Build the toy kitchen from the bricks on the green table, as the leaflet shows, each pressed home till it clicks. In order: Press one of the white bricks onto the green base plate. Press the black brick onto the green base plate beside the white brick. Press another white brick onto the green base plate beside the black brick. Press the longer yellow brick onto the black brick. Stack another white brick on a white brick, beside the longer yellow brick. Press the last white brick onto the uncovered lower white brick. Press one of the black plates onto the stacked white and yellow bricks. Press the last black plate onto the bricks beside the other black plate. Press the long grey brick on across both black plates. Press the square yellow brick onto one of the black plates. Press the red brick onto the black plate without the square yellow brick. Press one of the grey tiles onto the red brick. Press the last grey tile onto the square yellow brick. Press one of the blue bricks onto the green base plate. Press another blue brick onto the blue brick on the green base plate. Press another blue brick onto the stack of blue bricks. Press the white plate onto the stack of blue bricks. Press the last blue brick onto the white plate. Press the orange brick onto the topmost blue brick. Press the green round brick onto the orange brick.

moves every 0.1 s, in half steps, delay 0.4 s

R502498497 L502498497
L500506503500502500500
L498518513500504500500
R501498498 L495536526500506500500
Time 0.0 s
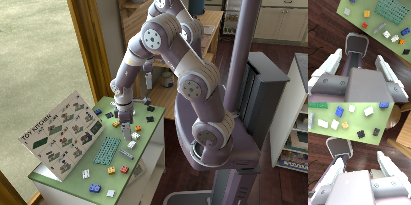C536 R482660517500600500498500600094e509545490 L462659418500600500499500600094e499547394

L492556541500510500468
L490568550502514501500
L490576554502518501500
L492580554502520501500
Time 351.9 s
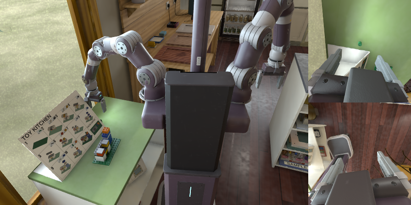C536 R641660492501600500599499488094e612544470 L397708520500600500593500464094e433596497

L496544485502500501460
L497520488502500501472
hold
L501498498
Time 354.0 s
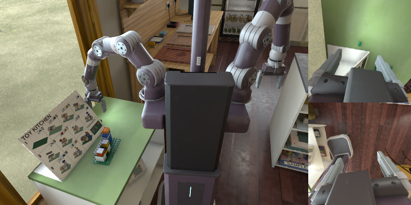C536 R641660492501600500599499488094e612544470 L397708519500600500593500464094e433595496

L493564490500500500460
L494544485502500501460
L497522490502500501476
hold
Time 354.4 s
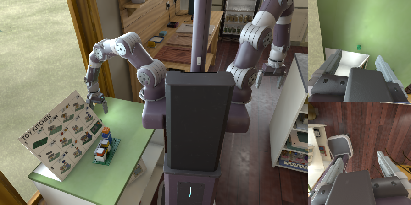C536 R641660492500600500599500488094e612544470 L398717521500600499593500464094e431605499

L502498497
hold
hold
hold
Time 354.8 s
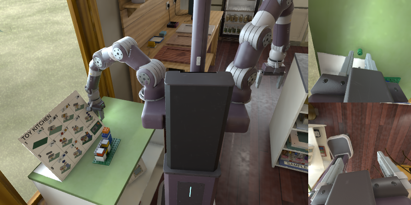C536 R641660492501600500599499488094e612544470 L397725520500600499593500464030e430610498

L506478505
L513454510
L511432508
L508424503500500500540
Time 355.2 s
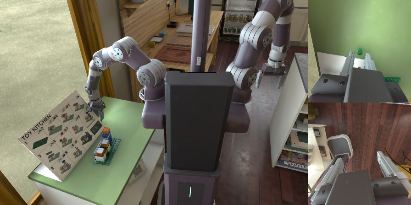C536 R641660492501600500599499488094e612544470 L397725519500600499593500464030e430610498

L496438495500500500540
L488464486500500500540
L488484489500500497525
hold
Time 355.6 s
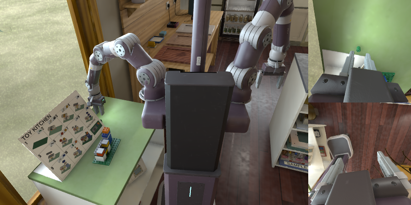C536 R641660492501600500599499488094e612544470 L399712521499600500593501464039e433598498

hold
hold
hold
hold
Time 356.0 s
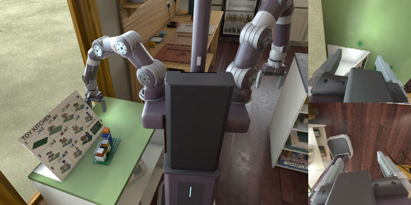C536 R641660492501600500599499488094e612544470 L397708519500600500593499464094e433595496

L508512506
L513528512502500501500
L507552508
L500572497500500500460
L494566491500500500460
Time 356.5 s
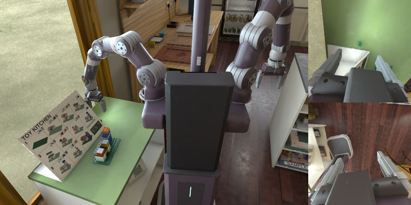C536 R641660492501600500599500488094e612544470 L397708520500600499593500464094e433596497

L491546488502500501460
L494520491500500503469
L499504494
hold
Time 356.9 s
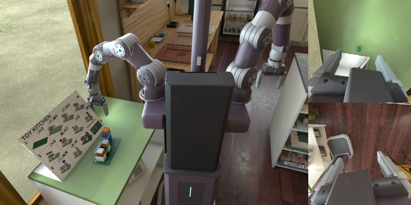C536 R641660492500600500599500488094e612544470 L399721521501600499593499464076e431607499

hold
hold
hold
L508478503
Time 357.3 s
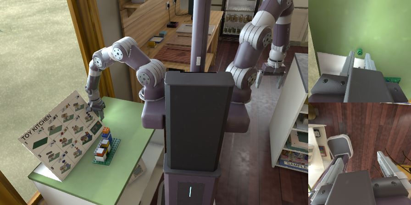C536 R641660492501600500599499488094e612544470 L397725519500600500593500464030e430610498

L513454510501500498500
L513432510
L509424504500500500540
L498440493500500500540
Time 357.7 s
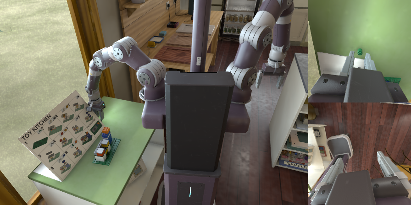C536 R641660492501600500599499488094e612544470 L397725519500600499593500464030e430610498

L486464485500500500540
L488484489498500499534
hold
hold
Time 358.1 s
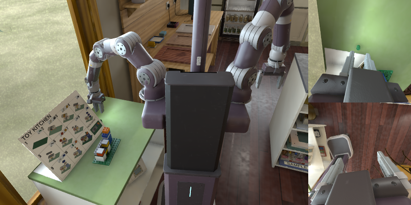C536 R641660492501600500599499488094e612544470 L399711521499600500593501464045e433598498

hold
hold
hold
L506510509
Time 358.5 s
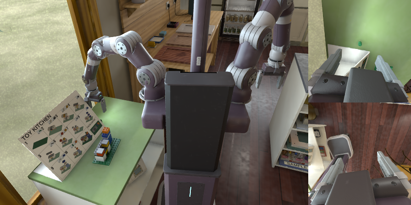C536 R641660492501600500599499488094e612544470 L397708520500600499593500464094e433595496

L508528516
L503554510503500500500
L498572499503500500460
Re501500498 L496564489500500500460e492560497
L495544484500500500460
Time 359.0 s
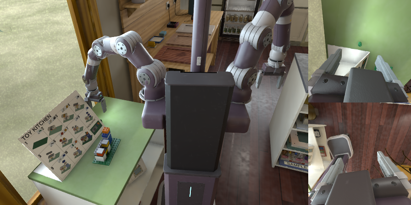C536 R641660492501600500599500488094e612544470 L398710521500600499593500464094e433598498

L498522489502498501466
hold
hold
hold
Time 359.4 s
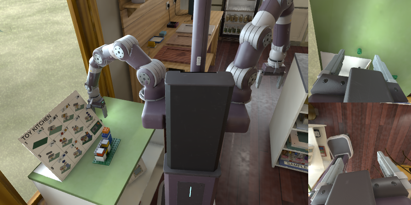C536 R641660492501600500599499488094e612544470 L398722521501600500593499464064e431608498

hold
hold
L505476504
L508452509
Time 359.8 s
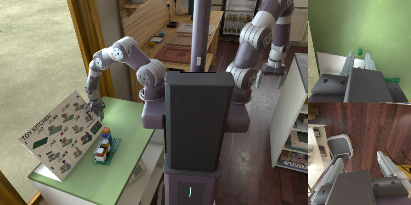C536 R641660492501600500599499488094e612544470 L397725520500600500594500465030e430610498

L510432507
L505424504498500499540
L498440493498500499540
L494466485500500500540
L494486488500500500524
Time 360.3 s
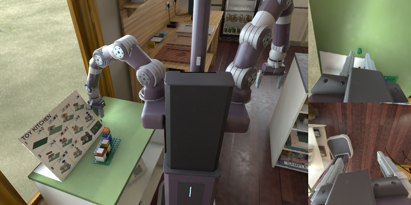C536 R641660492501600500599499488094e612544470 L398720521500600500594500465030e431606498

hold
hold
hold
L507510508
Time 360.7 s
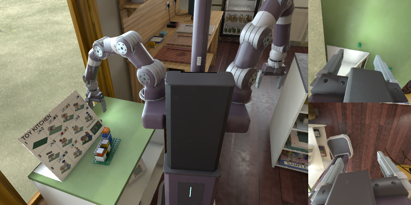C536 R641660492501600500599499488094e612544470 L398708520500600500594500465094e433595496

L509528514
L506554509500502500500
L500572500500502500460
L494564491500502500460
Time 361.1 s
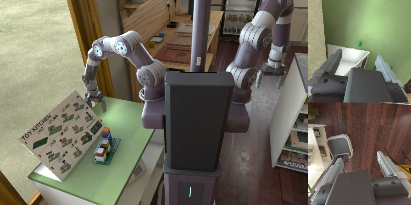C536 R641660492501600500599499488094e612544470 L397708520500600500594500465094e433596497

L494544485502500501460
L497522488502500501476
hold
hold
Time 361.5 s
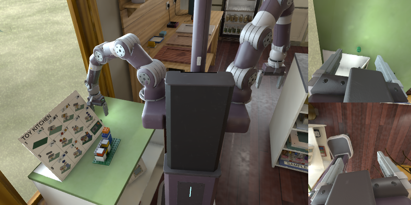C536 R641660492500600500599500488094e612544470 L398719521500600499593499464079e432605499

hold
hold
hold
L506478505
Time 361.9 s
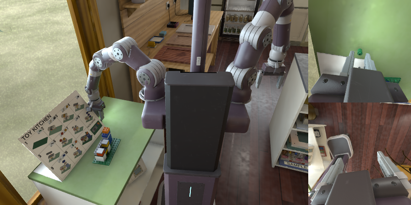C536 R641660492501600500599499488094e612544470 L397725519500600500593500464030e430610498

L513454510
L511432508
L508424503500500500540
L498440493500500500540
L488464486501500498540
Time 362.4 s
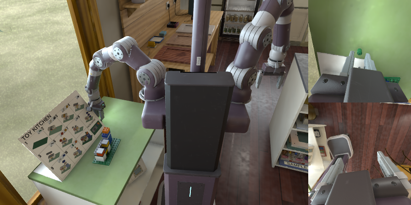C536 R641660492501600500599499488094e612544470 L398722520500600500593500464030e431606498

L488484489500500497525
hold
hold
hold
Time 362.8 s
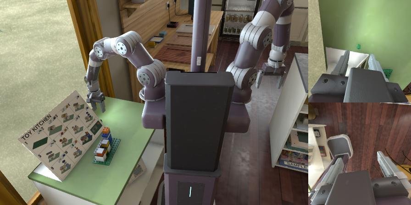C536 R641660492500600500599500488094e612544470 L398709520499600500593501464079e433595496

hold
hold
L509512504
L514528511
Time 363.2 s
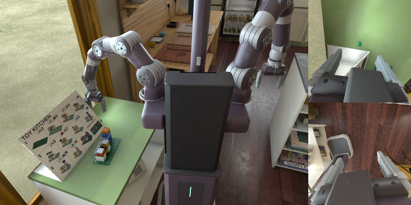C536 R641660492501600500599499488094e612544470 L397708519501600500593499464094e433595496

L505552506500500503500
L497572498500500503460
L493564492502500501460
L491546488500500500460
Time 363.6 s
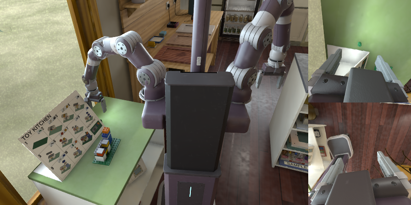C536 R641660492501600500599499488094e612544470 L399710520501600500593499464094e433598498

L494522491500500500476
hold
hold
hold
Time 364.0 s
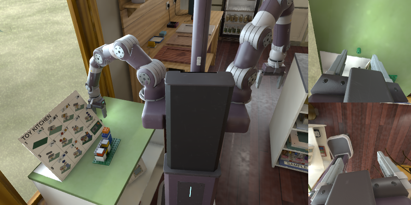C536 R641660492500600500599500488094e612544470 L398722520500600500593500464054e431607498

hold
hold
L506478505
L513454510
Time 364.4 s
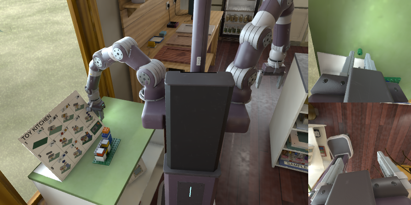C536 R641660492501600500599500488094e612544470 L397725519500600500593500464030e430610498

L511432508
L506424505500500500540
L496440495500500500540
L488464486501500498540
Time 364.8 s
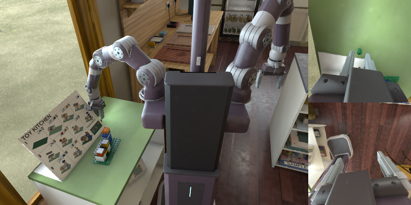C536 R641660492501600500599499488094e612544470 L398721521500600500593500464030e431605498

L490484487501500498524
hold
hold
L500498500
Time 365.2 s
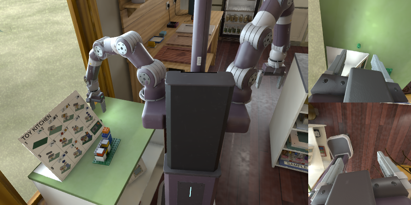C536 R641660492500600500599500488094e612544470 L398709520499600500593501464085e433596497

L502500501
L507510508498500499500
L511524516
L504552508
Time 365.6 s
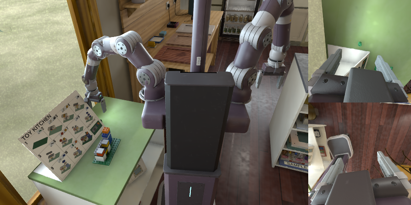C536 R641660492501600500599499488094e612544470 L397708519500600500593500464094e433595496

L498574496499500502460
L494566488500500503460
L494544485502500501460
L497520490500500500475
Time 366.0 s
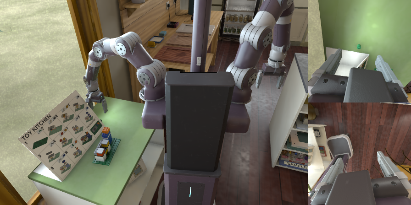C536 R641660492500600500599500488094e612544470 L398712522500600500593499464094e433597498

L501504496
hold
hold
hold
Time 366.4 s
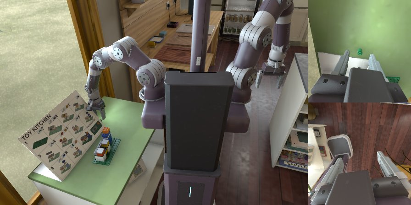C536 R641660492501600500599499488094e612544470 L397725519501600499593499464029e430610498

hold
L508478503502500501500e511486496
L513456510
L511434508
L508424503501500498540
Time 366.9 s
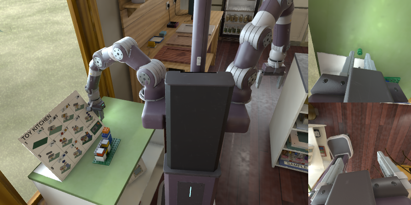C536 R641660492501600500599499488094e612544470 L397725519500600499593499464030e430610498

L496438495501500498540
L488464486498500499540
L490484487498500499525
hold
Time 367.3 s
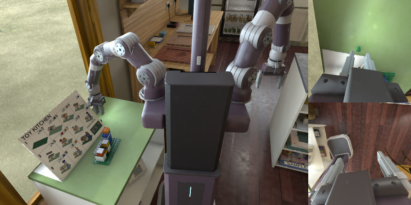C536 R641660492501600500599499488094e612544471 L399712521499600500593501464051e434599497

hold
hold
L506510509
L511528516
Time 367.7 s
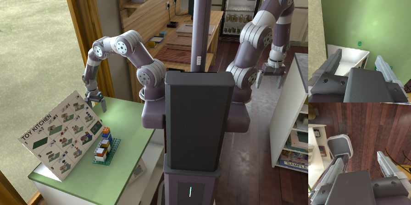C536 R641660492501600500599499488094e612544471 L397708519500600500593500464094e433596496

L506554509
L497572500500500500460
L494566491502500501460
L494544485502500501460
